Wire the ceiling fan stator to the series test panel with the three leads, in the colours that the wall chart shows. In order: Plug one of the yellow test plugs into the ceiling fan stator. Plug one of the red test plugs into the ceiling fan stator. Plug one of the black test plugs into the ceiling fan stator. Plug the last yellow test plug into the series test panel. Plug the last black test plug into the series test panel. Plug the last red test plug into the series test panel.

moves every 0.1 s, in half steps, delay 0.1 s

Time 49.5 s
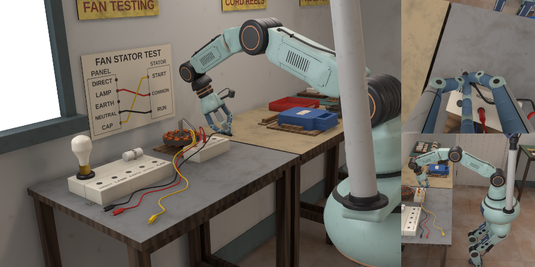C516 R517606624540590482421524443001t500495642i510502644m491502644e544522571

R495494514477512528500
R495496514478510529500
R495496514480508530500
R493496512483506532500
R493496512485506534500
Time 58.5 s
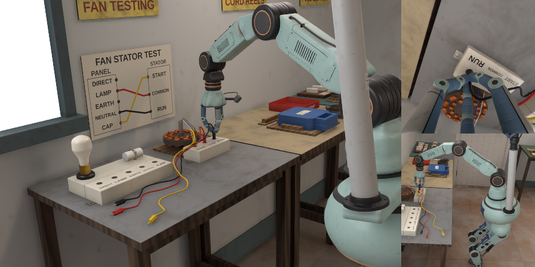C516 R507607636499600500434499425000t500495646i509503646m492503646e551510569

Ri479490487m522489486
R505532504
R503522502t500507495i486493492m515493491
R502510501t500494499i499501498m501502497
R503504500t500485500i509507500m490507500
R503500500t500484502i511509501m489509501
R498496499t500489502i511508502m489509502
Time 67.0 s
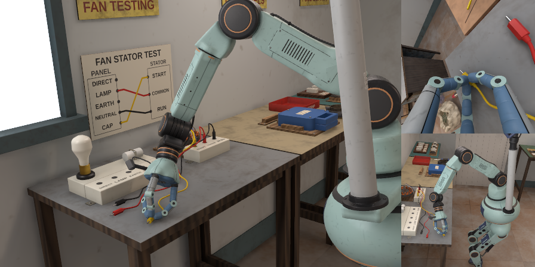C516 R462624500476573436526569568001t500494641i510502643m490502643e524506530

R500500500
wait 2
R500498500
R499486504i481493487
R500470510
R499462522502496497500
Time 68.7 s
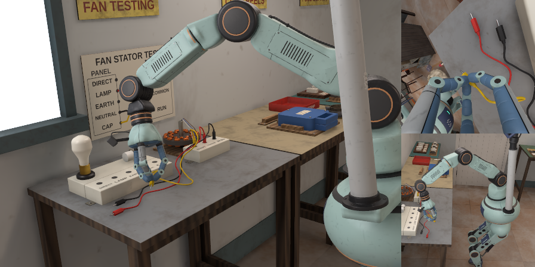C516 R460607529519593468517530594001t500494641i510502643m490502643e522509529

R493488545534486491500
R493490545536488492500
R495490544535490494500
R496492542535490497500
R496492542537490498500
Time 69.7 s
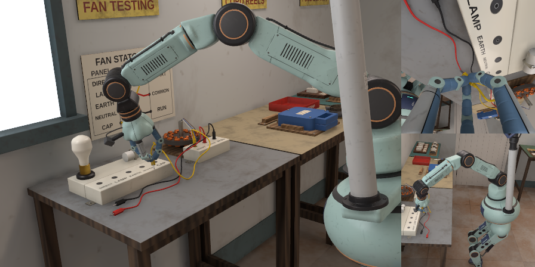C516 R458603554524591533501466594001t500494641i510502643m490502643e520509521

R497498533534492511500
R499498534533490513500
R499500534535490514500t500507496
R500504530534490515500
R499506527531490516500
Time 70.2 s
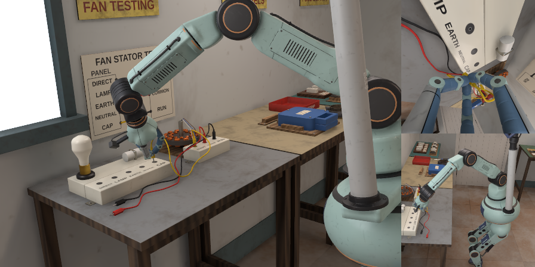C516 R457602564511577562499437578001t500494641i510502643m490502643e522505518

R500508520523494512500
R500510513514496508500
R500508507508496503500
R500504503503498502500
R499502502502500501500
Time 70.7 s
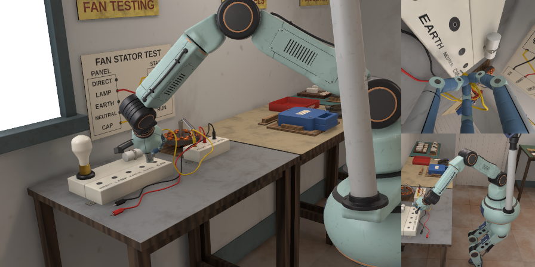C516 R456604569501567574501426567001t500494641i510502643m490502643e522505518

hold
hold
hold
hold
hold
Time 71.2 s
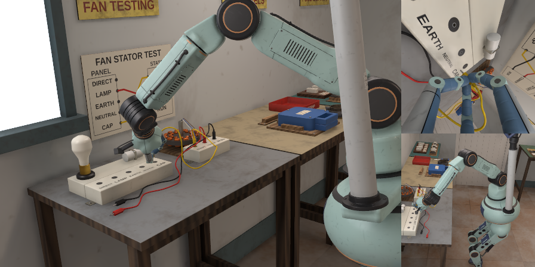C516 R456604569501567574501426567001t500494641i510502643m490502643e522506518

hold
hold
hold
hold
hold
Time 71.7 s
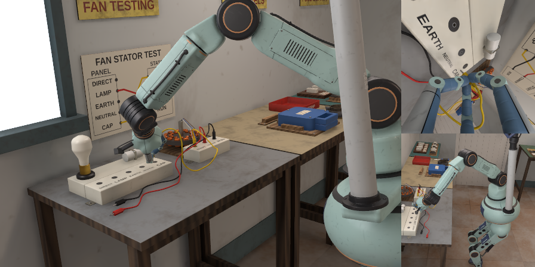C516 R456604569501567574501426567001t500494641i510502643m490502643e522506518

hold
hold
R502502511
R500504523498498499500
R501506528
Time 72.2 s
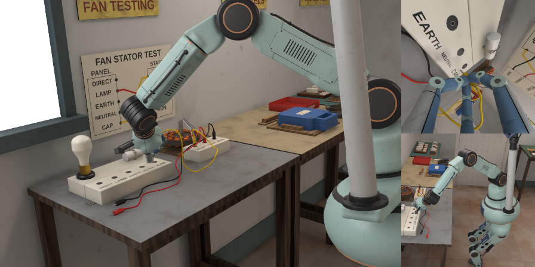C516 R456605572501567574500426567001t500494641i510502643m490502643e522506519

R501506528497500500500
R499508527
R499510522
R500508510
R500506503
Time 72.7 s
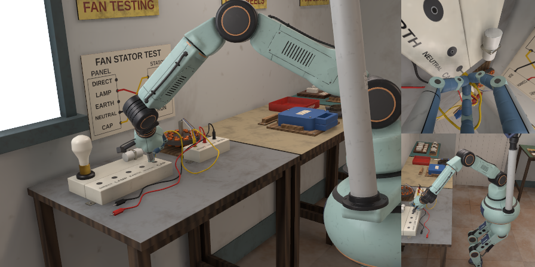C516 R456607577501568573501427568001t500494641i510502643m490502643e521508523

R500508500
R500508500
R500510500
R500510500
hold
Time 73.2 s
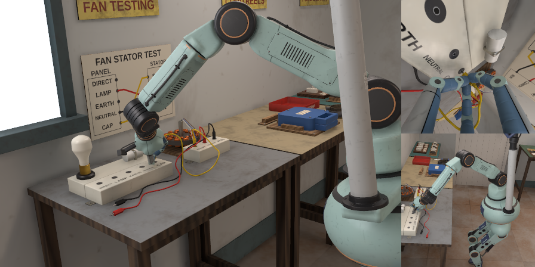C516 R456609577501568573501427568001t500495641i510502643m490502643e521509523

R500504500
hold
hold
hold
hold
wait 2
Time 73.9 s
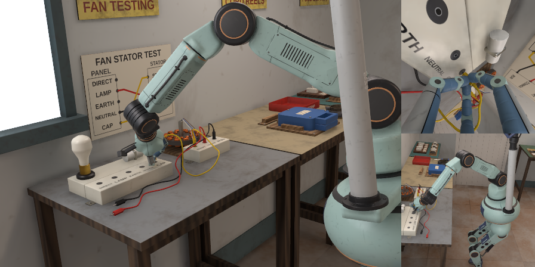C516 R456609577501568573501427568001t500495641i510502643m490502643e520509523

R500502500t500510493i477490483m523490483
R500506500t500517488i470486474m530486474
R500508500t500517487i469486472m531486472
R500510500
R499512502
R499514502t500515489
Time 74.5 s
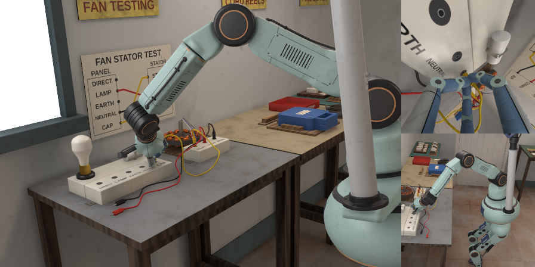C516 R456611577501568573501427568000t500497638i510503643m490503643e520510523

R502512501498500499500
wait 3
R500502500t500514490m531485472
Rt500507496i476489482m524489482
R500500500t500494504i493499496m508499496
R499498502t500484508i506506503m494506503
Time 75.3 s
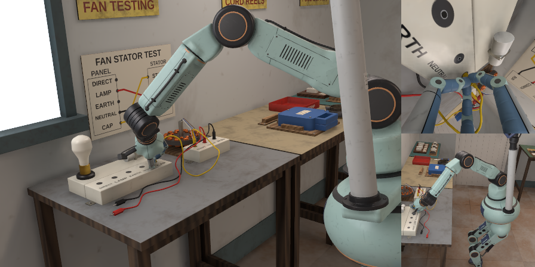C516 R456612577501568573500427568000t500497639i510503643m490503643e520510523

Rt500484507i508508504m492508504
R499496502i509509504m491509504
R500490503490500500500i505505502m493507503
R500486503477500500500t500494502i501501501m498501501
R502482504470500500500t500497501i499499500m501499500
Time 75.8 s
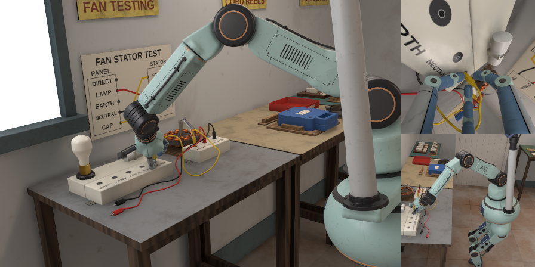C516 R456610578501572569500431572026t500481646i518511647m481512647e522508524

R502480507467500500500m502498499
R500480507467500500500t500501500
R498482509467500500500
R501486508467500500500
R501486508467500500500
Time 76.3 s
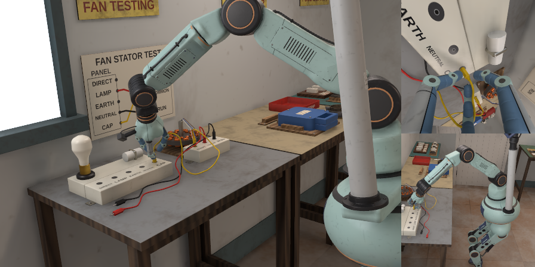C516 R456605579501591541500459591024t500480647i517510647m482510647e527503531

R501488508467500500500
R501492508467500500500
R501496508467498500500
R500496507467498500500
R500498507470500500500
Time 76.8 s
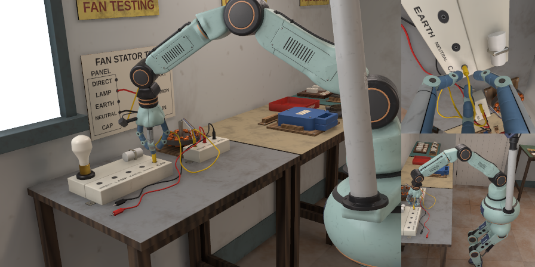C516 R457603580500599515500485599024t500480647i517510647m482510647e529506539

R499500504474500501500
hold
hold
R500500500500500500500
hold
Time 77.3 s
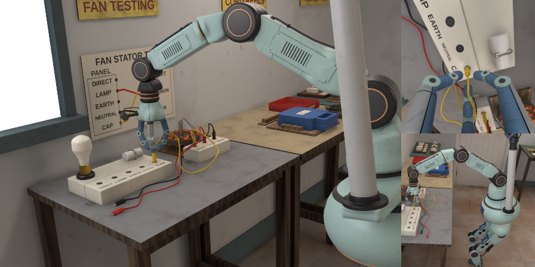C516 R456603580500600500500500600024t500480647i517510647m482510647e528509543

hold
R500512497t500506500i495497500m504498500
R499520494
R499516494t500506500i495497500m504498500
Rt500506500i495497500m505497500
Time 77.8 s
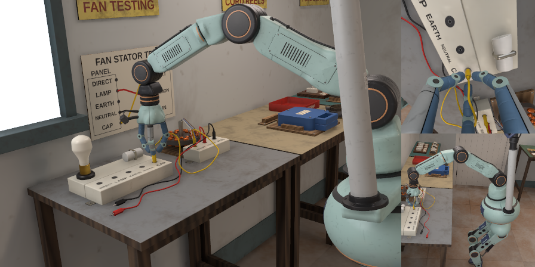C516 R456606579500600500500500600014t500486647i513508647m486508647e528510543

Rt500506500i495497500
Rt500506500i495497500m505497500
Rt500506500i494497500m505497500
Rt500501500i499499499m505497500
R502508501t500503499i496497498m503499499
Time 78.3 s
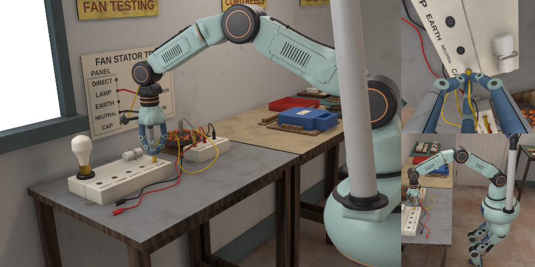C516 R456606579500600500500500600003t500492648i509505648m491505648e528510542

R500516500t500517490i479488486m519489487
R500520500t500527482i467481473m530483474
R500524500t500535472i459476456m539478458
R500530500
R500536500i460477458m538479460
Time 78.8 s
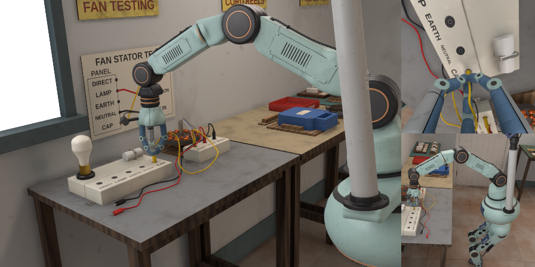C516 R456607579499600501500499600000t500494646i507504646m492504646e528510543

R501538498
R500538497
R501540496
R501540496
R501540496
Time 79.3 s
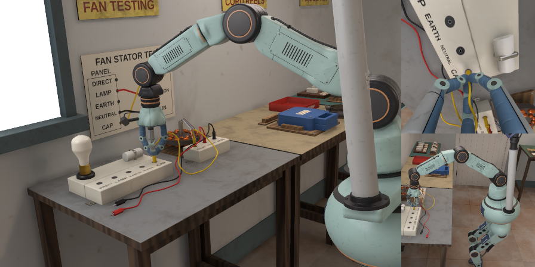C516 R456607579498600502500498600000t500495646i507504646m492504646e528510542

hold
hold
R500526497t500530477i463479463m535480465
R500512500t500513490i479488483m519489484
R500506500t500492498i503502497m497502497
R502504501t500484500i512507500m489507500
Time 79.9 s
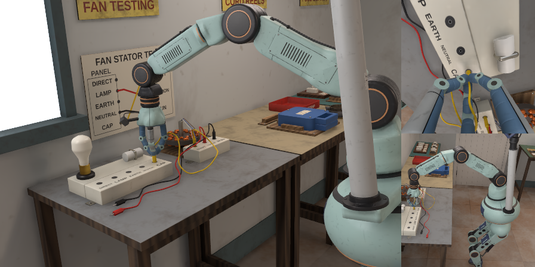C516 R456607579500600501500499600001t500492645i508504645m492503645e528510542

R499498502t500483501i513509501m487509502
R500494503t500489502i511507502
R502486501t500497501i504502501m496503501
R500480500
R500484500t500501500i499499500m501500500
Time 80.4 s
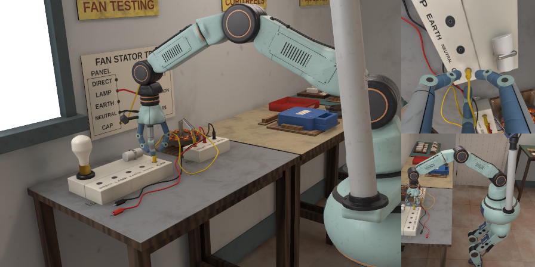C516 R456604579500600500500500600030t500477647i520512647m480511646e528509542

R500494500
hold
hold
hold
hold
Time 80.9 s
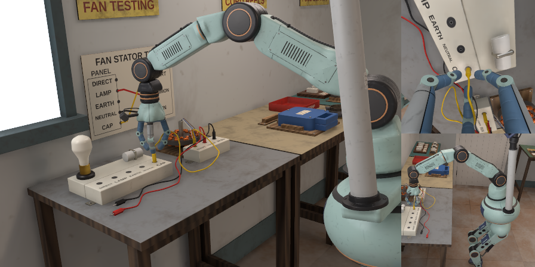C516 R456603579500600500500500600029t500477647i519511646m481511646e528509542

hold
hold
hold
hold
R500482497
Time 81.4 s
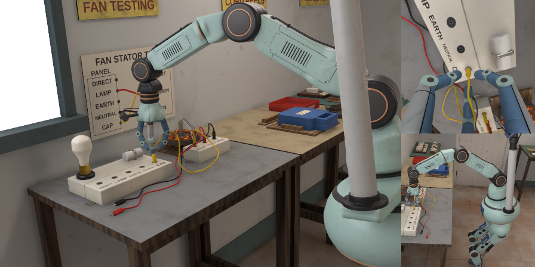C516 R456604579500600500500500600029t500477647i519511646m481511646e528509542

R499462492
R499456482492504504500
R501462473484506508500
R503472467476508512500m501499500
R502484461472512514500
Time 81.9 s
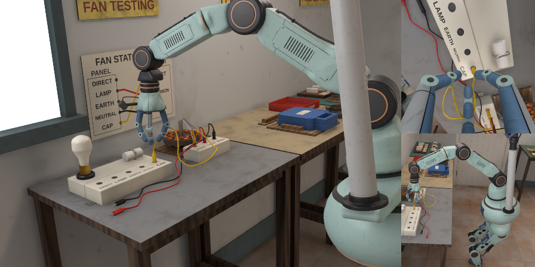C516 R456594573494599490504511599029t500477647i519511646m481511646e532503541

R501492463471516515500
R501498463471518515500
R500504460472520514500
R501506458472522514500
R501508458473522512500
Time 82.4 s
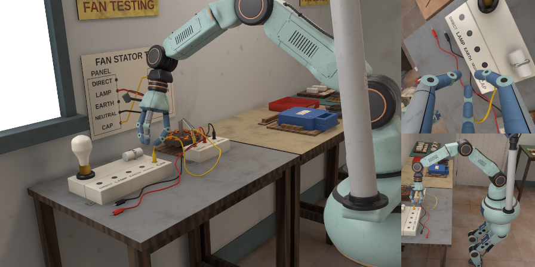C516 R456593561476591467518538591028t500478647i519511646m481511647e538497542

R500512460476524512500
R500514457477526510500
R500514457478528509500
R499516459480530507500
R500516460481530506500
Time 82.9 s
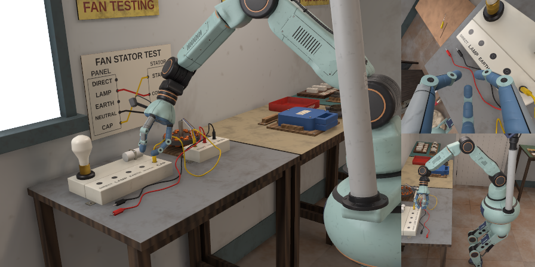C516 R455597548456579457537559572028t500478647i519511646m481511647e541494541

R499518459481532506500
R496518459483532502500
R496520459484534501500
R495522461486534499500
R493524462488534496500
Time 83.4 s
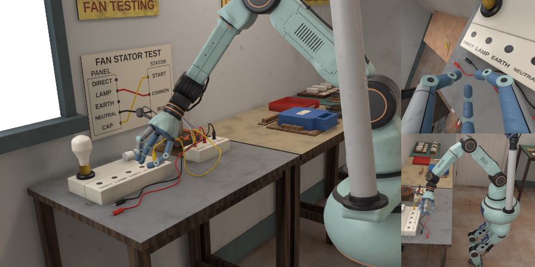C516 R453602538443573461554568550028t500478647i519511646m481511647e541491537

R491526466491532496500
R491526473492526497500
R490524483495518496500
R493514492497508498500
R498504496498502499500
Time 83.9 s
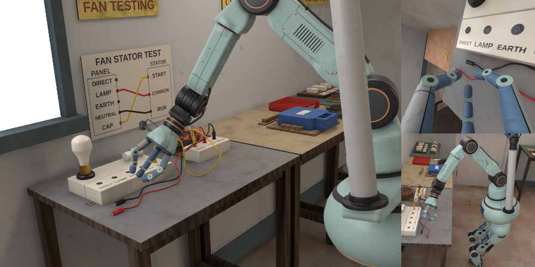C516 R451608532439573469565569533028t500478647i519511646m481511647e538493534

hold
hold
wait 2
R497498500
hold
hold
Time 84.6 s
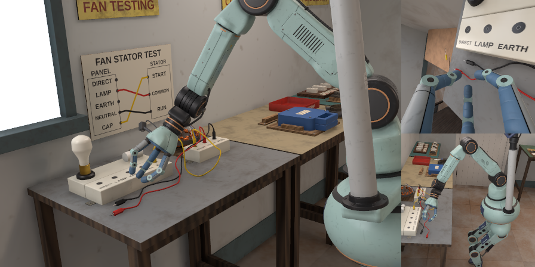C516 R451608532439573469565569533028t500478647i519511646m481511647e538492534

hold
R485504494500502500500
R468508486500506500500
R459518481500508500500
R456526479500508500500
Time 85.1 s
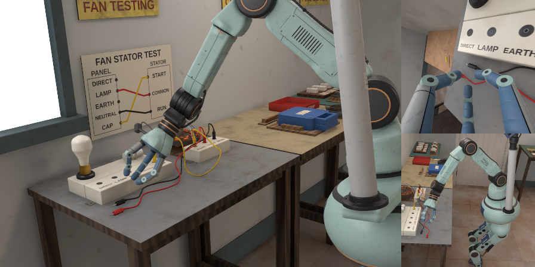C516 R445610530438573471566569530028t500478647i519511646m481511647e534495532

R460536483500508500500
R471540485500508500500
R480538490500506503500
R486534495500504503500
R493526500500502500500
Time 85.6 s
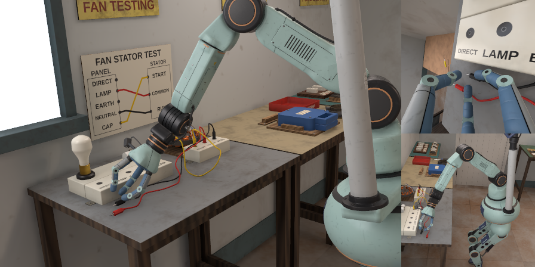C516 R437620527436572475567569526028t500478647i519511646m481511647e526504530

R498518499
R504510495500492500500
R506504492500482500500
R508500493500478500500
R506500492500478500500
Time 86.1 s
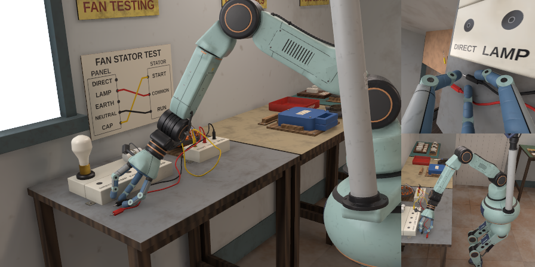C516 R438622525439573468564569534028t500478647i520511646m481511647e525506532

R507500490500478500500
R507500490500478500500
R506500492500480500500
R505500494500482500500
R502502501
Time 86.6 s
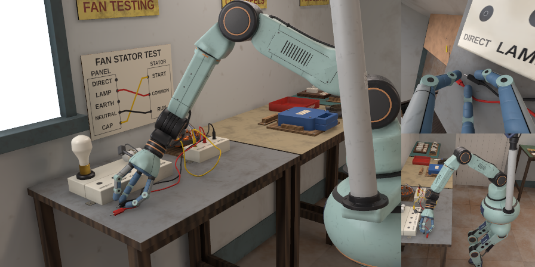C516 R440622522447573457556569546028t500478647i520511646m481511647e525508534

R501506508
R500504507
Rm500502500
Ri500502501
Rm500503501
R499500502500498500500
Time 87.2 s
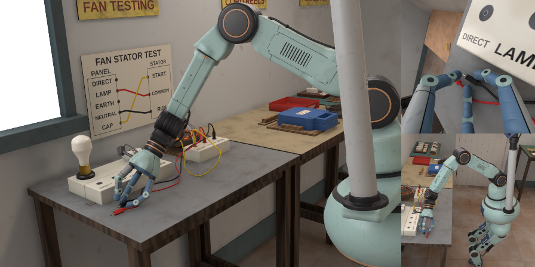C516 R440623524447573456556569546027t500478647i518510646m481509646e525509535

R500498510500496500500i501503501m500504501
R501498516500494500500
R500502513i502502501
R499506504500498500500m499502500
R499506502
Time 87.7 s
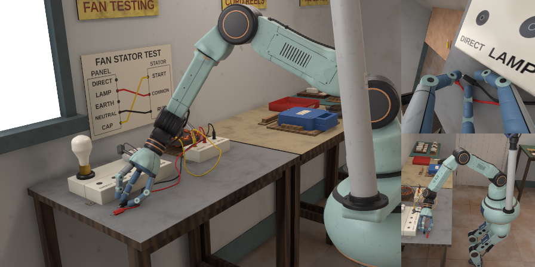C516 R440622526448572455554569548027t500478647i518511647m481510646e525510536

hold
Rm499503501
Ri503503501
Rt500506500i496498500m504500501
R497506500500496500500t500512500i492495500m510495500
R497506500500492500500t500502499i497498499m503499499
R498504499t500509496i487493494m512494494
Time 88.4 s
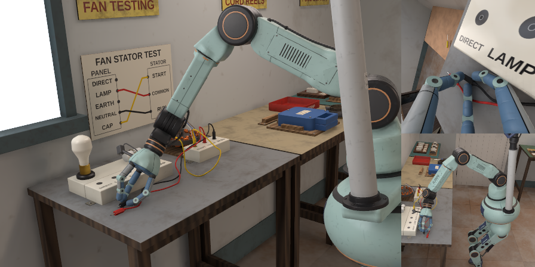C516 R440623526449573453553569550013t500485646i513506646m487506646e524511537

R500502497t500515492i479489487m519490488
R500502497t500520489i475486482m525487483
R498502499t500513492i478490484m522490485
Rt500510493
R500500500t500510494
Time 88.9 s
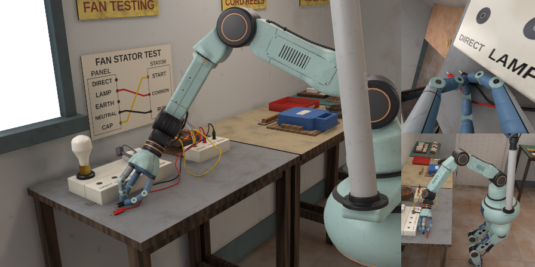C516 R440624526450573453553569550001t500494642i509502644m490502644e524511537

hold
R500498500
R499484502
R500468503
R503454510500498497500
R504448515501494496500
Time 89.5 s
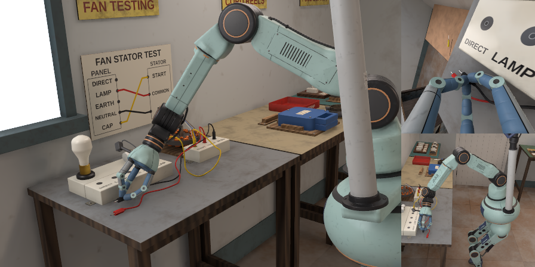C516 R440617527450573453553569550001t500494642i509502644m490502644e526508536

R503446522503484492500
R502448527506476489500
R503456530511472486500i478491485
R503460532513470482500
R501466531514472481500
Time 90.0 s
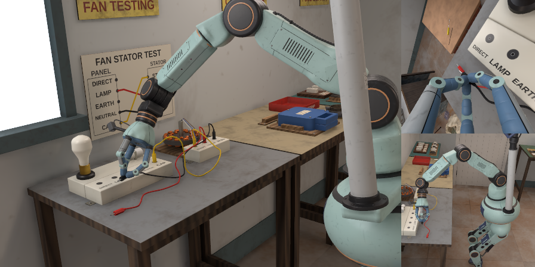C516 R442604534470581450547559566001t500494642i509502644m490502644e528506537

R503470530516474482500m522492485
R503474530518474483500
R503478530520474483500
R501482528523476482500
R501484526523478482500
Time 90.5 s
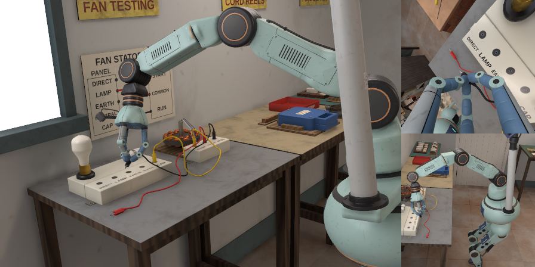C516 R443598543496592461537537585001t500494642i509502644m490502644e523513537

R501488526525480484500
R501488526528480486500
R500490523528482489500
R502494524528482489500
R502496524530484490500
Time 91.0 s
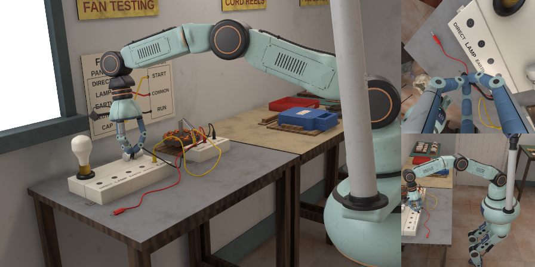C516 R444595550513598487523510597001t500494642i509502644m490502644e518520532

R500498523532484491500
R502500521533486493500
R500502523534486495500
R500502523534486498500
R502504521534488498500
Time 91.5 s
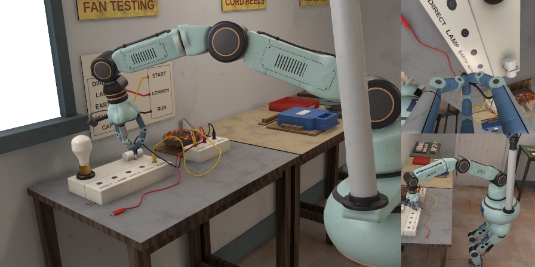C516 R445595559518596523508475597001t500494642i509502644m490502644e516518526

R500506520534488501500
R500508520536486502500
R501510518535486504500
R501512518535488507500
R501516518534488508500
